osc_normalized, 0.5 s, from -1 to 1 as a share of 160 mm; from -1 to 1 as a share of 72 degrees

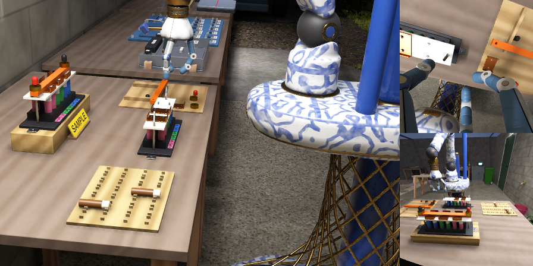R 439 -30 149, 1 0 -100, -25 -97 0, 53, tips 0 -65 147, 17 10 147, -17 9 147. Base. Camera 265 1389 557, 6 -92 -39, -99 -9 5

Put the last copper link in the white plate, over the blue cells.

[-0.101, -0.366, -0.379, -0.001, -0.004, -0.708, 0.25, 0.000, 0.000, 0.000, 0.000, 0.000, 0.000, 0.000, 0.000, 0.000, 0.000, 0.000, 0.000]
